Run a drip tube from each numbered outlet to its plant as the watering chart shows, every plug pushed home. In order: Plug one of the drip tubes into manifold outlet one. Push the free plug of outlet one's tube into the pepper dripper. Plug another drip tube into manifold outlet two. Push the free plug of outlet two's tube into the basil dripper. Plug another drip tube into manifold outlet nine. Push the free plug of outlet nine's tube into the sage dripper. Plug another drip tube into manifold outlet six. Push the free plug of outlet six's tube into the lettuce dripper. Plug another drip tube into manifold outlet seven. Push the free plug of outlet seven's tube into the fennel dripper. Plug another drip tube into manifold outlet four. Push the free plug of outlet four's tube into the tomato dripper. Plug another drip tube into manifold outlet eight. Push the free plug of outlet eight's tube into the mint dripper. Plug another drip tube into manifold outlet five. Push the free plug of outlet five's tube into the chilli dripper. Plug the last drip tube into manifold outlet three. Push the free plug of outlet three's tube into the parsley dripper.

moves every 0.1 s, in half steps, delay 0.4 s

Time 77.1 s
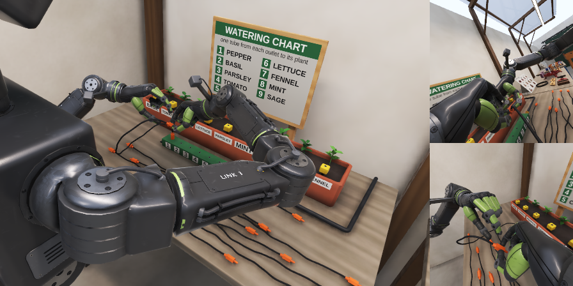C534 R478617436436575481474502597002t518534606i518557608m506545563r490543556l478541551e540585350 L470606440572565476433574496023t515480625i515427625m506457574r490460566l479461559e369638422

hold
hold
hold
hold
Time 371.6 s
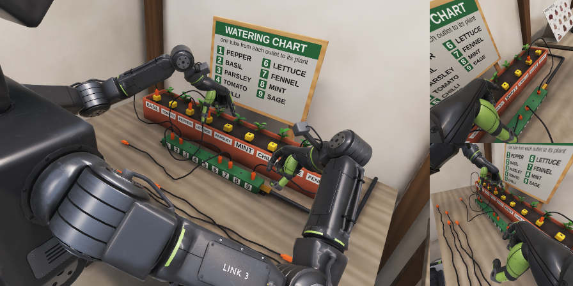C534 R546620390448585495502507600041t518510618i515589621m507544574r490540566l479539559e541609308 L513614459515596476414501449071t515512623i516394624m507457574r490460566l479461559e417600443

Ri500502499
Rt499500500
hold
hold
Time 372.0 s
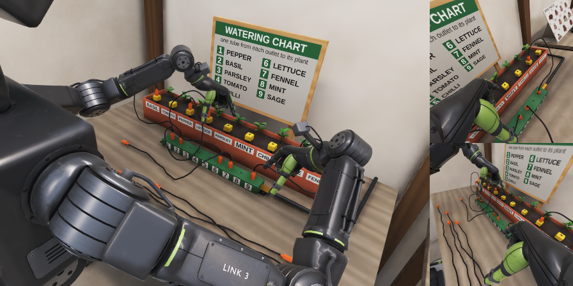C534 R546620390448585495502507600071t517488623i515604624m507544574r490540566l479539559e541609308 L513614459515596476414501449071t515512623i516394624m507457574r490460566l479461559e417600443

R489492504509498496500t500508502i500493502 L472498505501496502500t500492502i499508502
R481486512520498496500t500515502i500482502 L442500512503492503500t500484500i499517499
R472480517526496496500t500514501 L416502520506490504500t500484498i500516498
R468476521532496494500i500488500 L402504523506488504500t500488495i500512493
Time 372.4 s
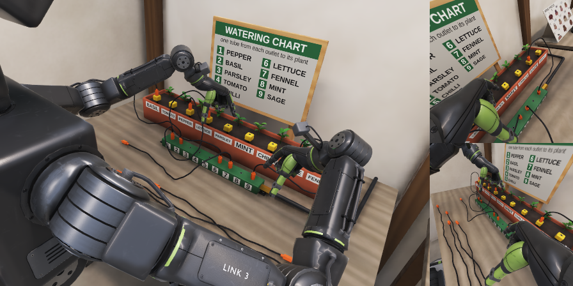C534 R546620390448585495502507600071t515488623i515605623m507544574r490540566l479539559e541609308 L513614459515596476414501449071t515512623i516394624m507457574r490460566l479461559e417600443

R466474524536496494500i500489500 L394504524505486507500t500490489i501513484
R468476523538494494500i500488500 L394504524505486509500t501489485i501511486
R468476521538494494500t500501498i500488500 L394504524505486509500t501490488i501507491e415504514
R468478523537496496500t500509500i500495500 L394506524505486507500t500495497i500501500m500500499l500499500
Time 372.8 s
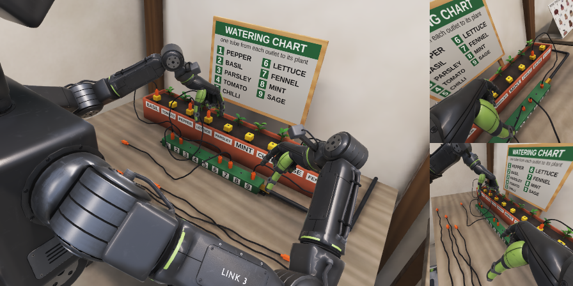C534 R542618394450586507499492600050t515501625i515589626m507544574r490540566l479539559e539613306 L500615462514597481418501443047t515496623i515411623m507457574r490460566l479461559e404604447

R466478524537496496500t500511500i500496500 L394510524507486506500t500498497i500501499m499500500
R466476524538494494500t500511500 L395516524507486508500t500499500i501504498m500500499
R466476524538494494500t500510500 L396524525505486509500t500494498i501509496m500500497r500500497l500500498
R470478522536496494500t500501499i501496499 L398528525505486509500t500499499i500500499m500500501r500501500l500500501
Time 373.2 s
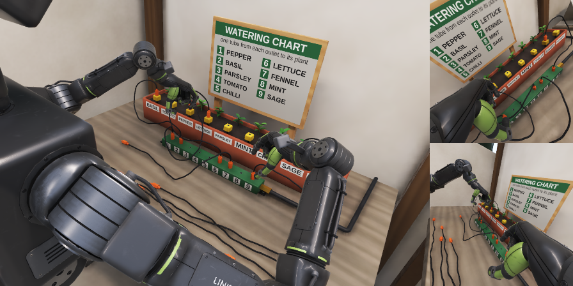C534 R536612400454583530494464593040t515505624i515576626m507544574r490540566l479539559e534621305 L477616468511599487424500434028t516484608i516424608m507457574r490460566l479461559e384606450

R474482521533496496500t500505499i501491498m500500498r500500498l500500499 L397530523507486508500m500500501r500500501l500500501
R477484518526496496500t500501500i500499500m499500500r499500500l500500501 L399530522507486506500i499495501
R483488511518498497500t500507500i500496500m500500499r500500499l500500499 L401532521507486506500
R491494504510498498500t500502500i499505501m500500501r500500501l500500501 L407534521507486506500
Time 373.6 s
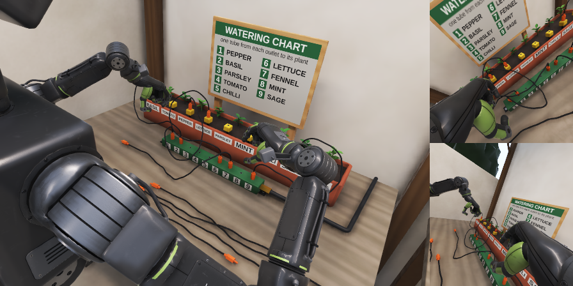C534 R529607406455574550489439579026t515518625i515573626m507544574r490540566l479539559e528629308 L454621474507599493432500427022t516480608i517429606m506456572r490459564l479461558e364607447

Rm500500501 L425544516505488507500
L447556512502492506500
L472570506e470500479
Ri500501500 L492580501
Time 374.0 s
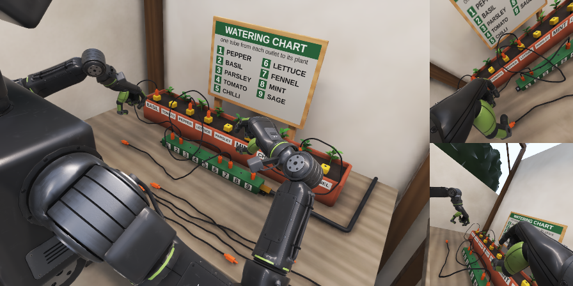C534 R525604410456565562485427567020t515521624i516568625m506543573r490540566l479539559e523633311 L432628479503600499440501420026t516481607i516425607m506457574r490460566l478461560e344604440

L499578498
R499498498 L499568496
L499544496
L499524498
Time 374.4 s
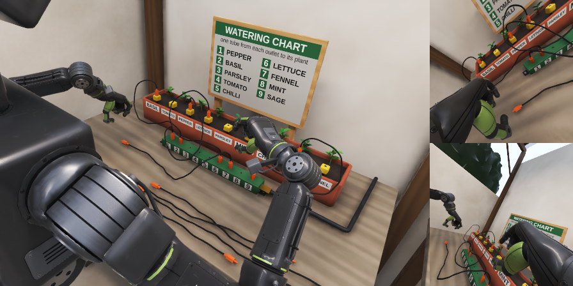C534 R525604410456565562485427566022t515521624i515572625m506543574r490540566l479539560e523633311 L422642482500600501444500417026t516482607i516425607m506457574r490460566l478461560e337604436

L499508498
hold
hold
hold
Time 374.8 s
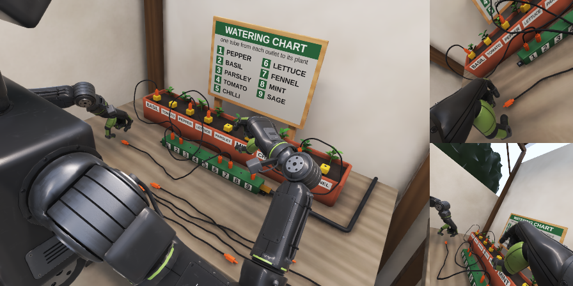C534 R525604411456565562485427566022t515521624i515573625m506543574r490540566l479539560e523633311 L422655482500600500444500417026t516482607i516425607m506457574r490460566l478461560e337608434

hold
hold
R501498497 L504498499
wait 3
L501508504t501495499i501505500
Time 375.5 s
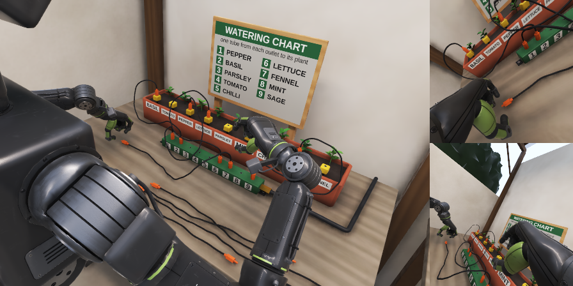C534 R525604411456565562485427566022t515521624i515573625m506543574r490540566l479539560e523633311 L422655482500600501444500417026t516482607i516425607m506457574r490460566l478461560e337608433

L504520511
L507528517
L505532519502498499500t500498500i500505500
L503532514
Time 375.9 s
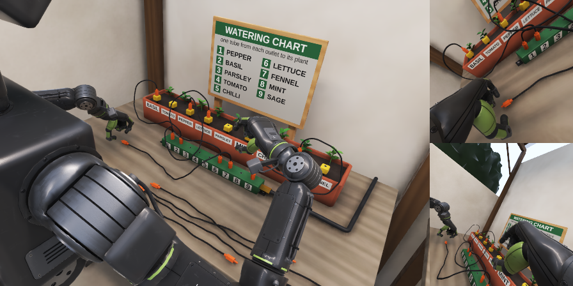C534 R525604411456565562485427566022t515521624i515573625m506543574r490540566l479539560e523633311 L423656482500600501444500417026t516482607i516425607m506457574r490460566l478461560e338609434

L501528504t499503501i500505501
L500520500t499505500i500505500
L499514498i501505500
L499506498i501505500
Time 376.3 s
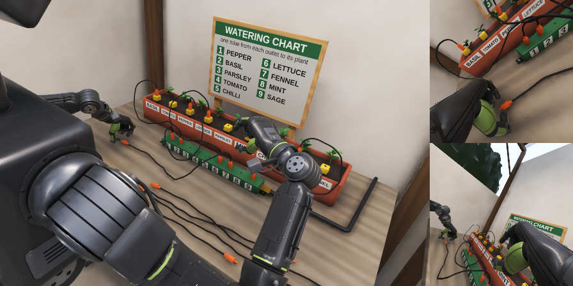C534 R525604411456565562485427566022t515521624i515573625m506543574r490540566l479539560e523633311 L424663486500600501445501417017t517476606i517431607m506457574r490460566l478461560e341613433

Lt500501500i500505500
Li500505500
Li500505500
Li500505500
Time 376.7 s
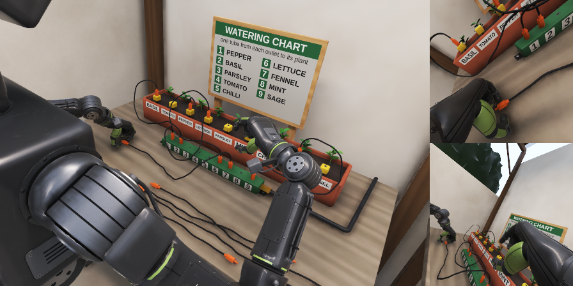C534 R525604411456565562485427566022t515521624i515573625m506543574r490540566l479539560e523633311 L424667487500600501445501417019t516481606i518437607m506457574r490460566l478461560e342614433

Li500505500
Li500505500
Li500505500
Lt500498500i500501500
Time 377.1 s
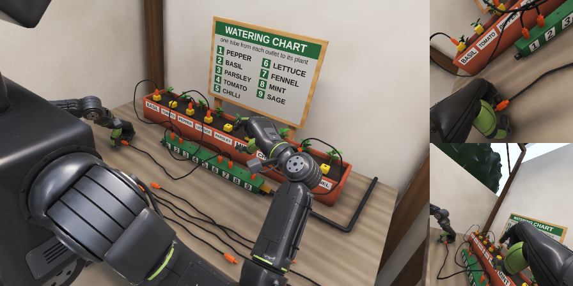C534 R525604411456565562485427566022t515521624i515573625m506543574r490540566l479539560e523633311 L424667487500600501445501417016t516481606i518442608m506457574r490460566l478461560e342614433

Lt501495499i501503498m500500498r500500498l501500498
Lt501491499i501505497m500500497r500500497l501500497
Lt501492498i501506496m500500497
Lt501493498i501506497m500500497r500500497l501500497
